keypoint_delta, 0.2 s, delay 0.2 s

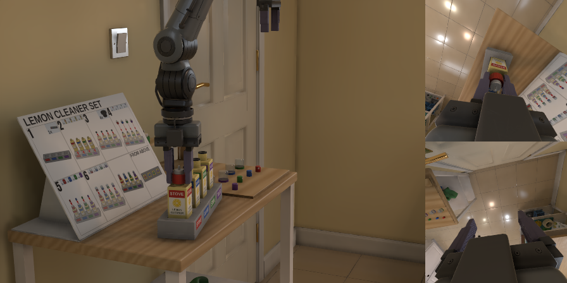R 203 96 2367, 0 100 0, 43 0 90, 94. L -78 375 1383, 0 100 0, -99 0 13, 30. Base. Camera 505, 0 21 98, 100 1 0

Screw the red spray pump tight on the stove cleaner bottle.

L500500500485499502515499498 B500500500
